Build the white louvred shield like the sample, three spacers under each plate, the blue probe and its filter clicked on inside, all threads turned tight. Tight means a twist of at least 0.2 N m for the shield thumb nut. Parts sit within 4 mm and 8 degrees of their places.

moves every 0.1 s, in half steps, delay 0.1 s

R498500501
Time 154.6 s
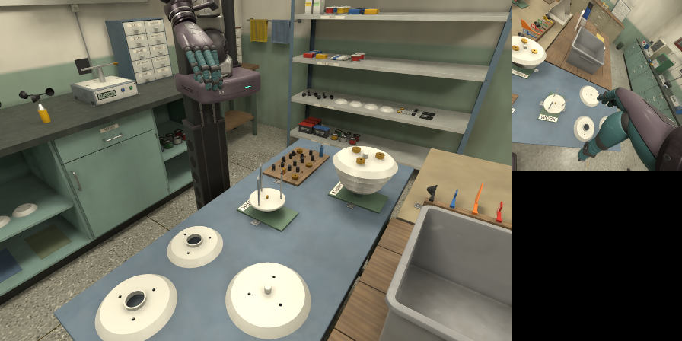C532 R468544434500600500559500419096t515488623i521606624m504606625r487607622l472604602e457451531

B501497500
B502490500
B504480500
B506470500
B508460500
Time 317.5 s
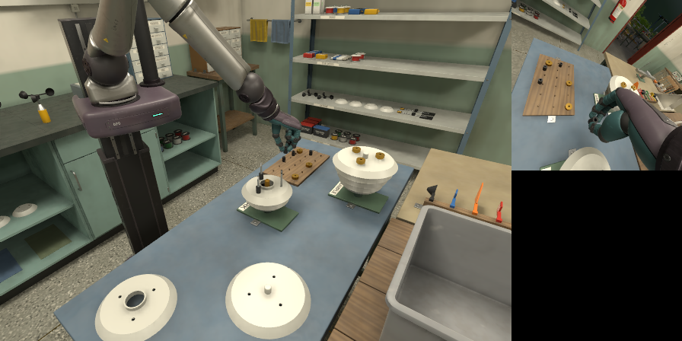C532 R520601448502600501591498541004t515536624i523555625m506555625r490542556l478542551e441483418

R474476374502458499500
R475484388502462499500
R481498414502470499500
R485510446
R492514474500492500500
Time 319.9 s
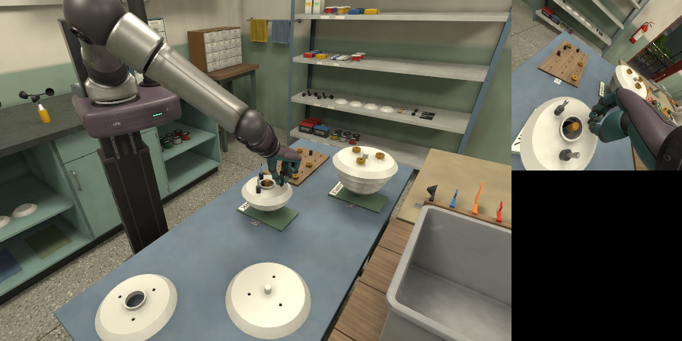C532 R515613422504600504575495566004t515536624i523555625m506555625r490542556l478542551e428505393

hold
hold
hold
Rt500507498i499496499m500496498
Rt500502499i500499499m500499499
Rt500499500i500501500m500501500
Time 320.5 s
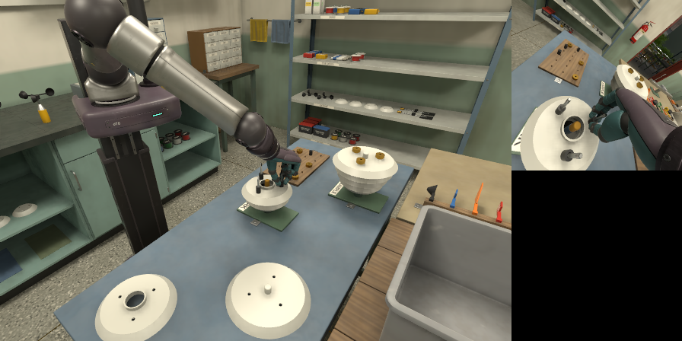C532 R515614422504600504575495566005t515536624i523556625m506555625r490542556l478542551e429506392

Rt500497500i500503500m500503500
Rt500497500i500504500m500503500
hold
Rt501500500i500503500m500503500r500499502l500499501
Rt500501500m500503500r500500504l500499503
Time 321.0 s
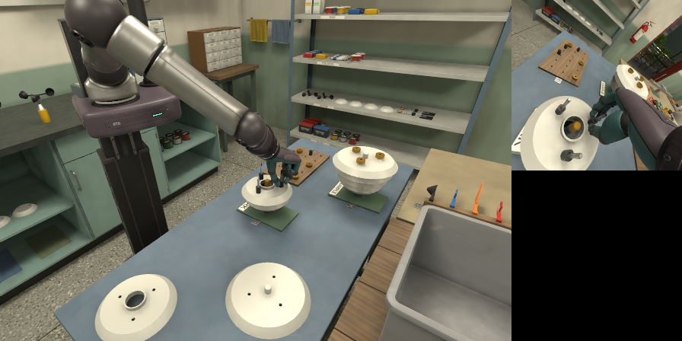C532 R515614422504600504575495566012t515532624i524559625m506559625r490542556l478542551e429506392

R497496499t500498500i500503500m500504500r500499503l500499503
R497486499i500503500r500499506l501499505
R497470499l500499503
R497444502r500499505l500500503
R497426502r500500502l500500502
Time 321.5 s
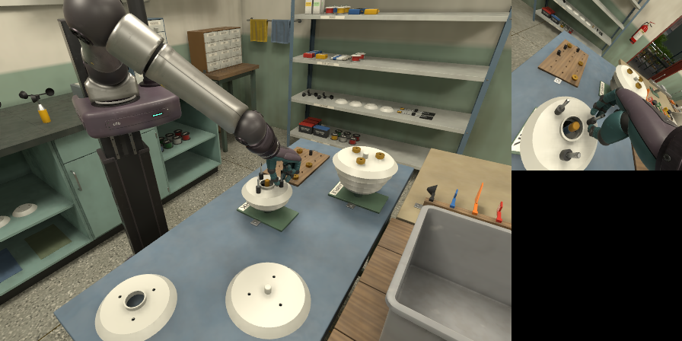C532 R515612422504600503575495566018t515530624i524564625m506563625r490541563l478540556e428505393

R496428500r500500502
R496444500l501500501
R497466502l501500501
hold
Rl500499501
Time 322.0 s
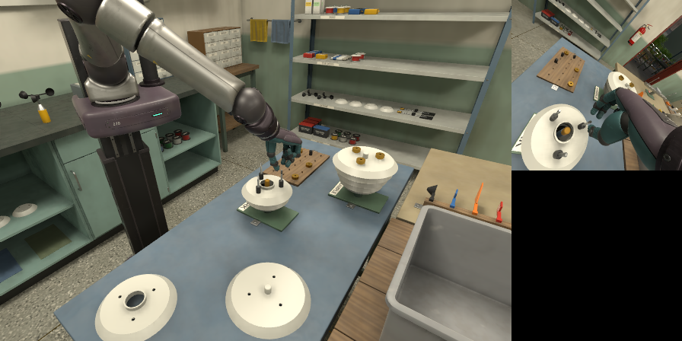C532 R515600422504600503575495566018t515530624i524564625m506563625r490540566l479540559e425496396

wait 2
Rt500498501i500502501m500501501
Rt500490502i500512503m500507502r500499505l500500501
Rt500476503i499526503m500521503r499500523l501498514
Rt500466499i498531499m499533500r497527550l499510538
Rt500469496i497528495m498533498r497561548l494542546
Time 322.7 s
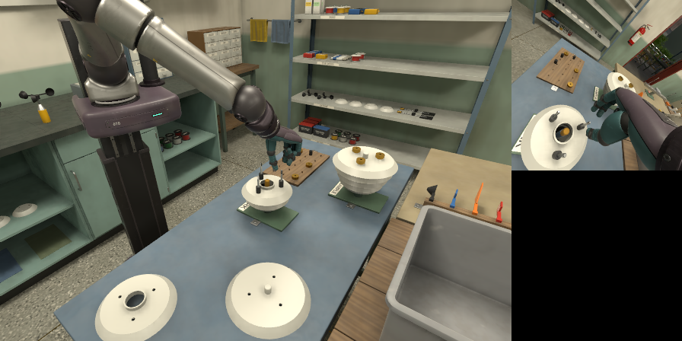C532 R515599422504600504575495566042t515519627i524578629m506572627r490538575l479537564e425495396

R497498499m498522497r499560527l492564526
Rr500533504l495550504
Ri500502500r500515498l499523494
Rl500509495
hold
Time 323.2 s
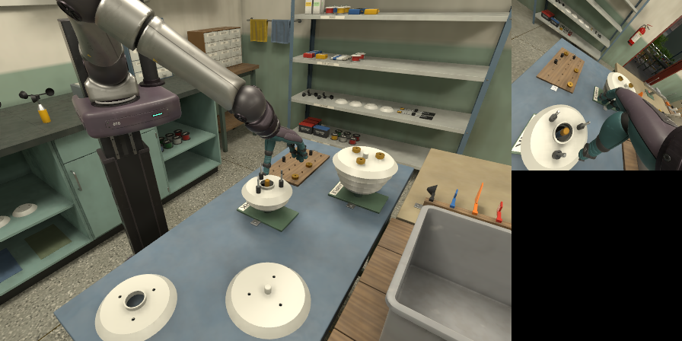C532 R515599422504600504575495566096t515488623i521606624m504606625r487604622l472600605e425495396

Rt500508501i500493501m500495500r500496500l500495502
R490494494t500517501i500484501m500487500r500489500l500489505
R479490484500502500500t500516501i500486501m500487500r500489500l500488504
R456490463500506500500t500513500i500488500m500488500r500489500l500494502
R432494442500512500500i500495500m500488500r500489500l500495500
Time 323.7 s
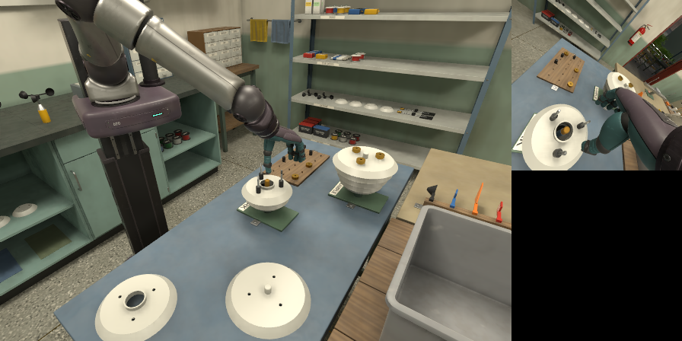C532 R514599421504600503575495566076t515503624i521592625m504595625r487596622l473590609e424495396

R412502423501514502500t500506500i500496500m500494500r500489500
R401508412501516502500i500495500m500495500r500496500
R394516408499516503500t500503500i500499500m500500501r500497500
R393520407499518503500t501507500i500497500m500498500
R393524407499518503500t500501500i500499500m500499500e418504485
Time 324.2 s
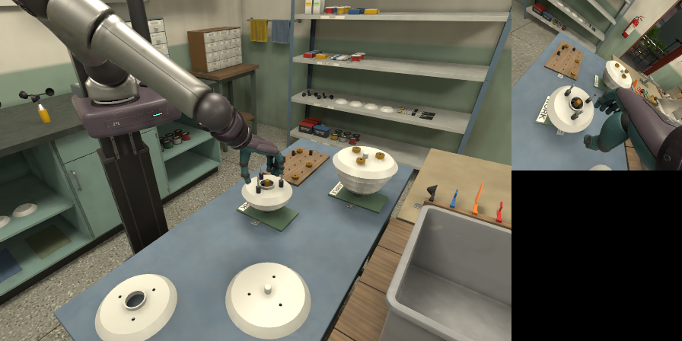C532 R497600405503600503582495558058t515511624i521583625m504584625r487584622l473585609e407493391

R393526407502518503500t500504500i500496500m500497500
R394528408502518503500t500497500i500499500m500498500
R394530408502518503500
R396530407499516503500
R396532407499516503500
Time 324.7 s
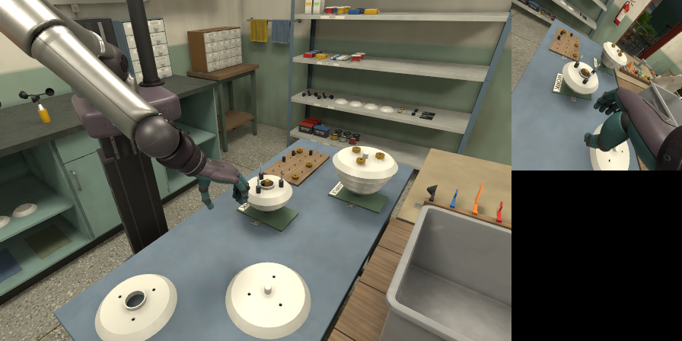C532 R473606384502600504589497545054t515513624i521581625m504582625r487583622l473585609e386496388

R397534409499516503500
R397538409501518502500
R398540411501518502500
R398546411502516503500
R399550413500516504500
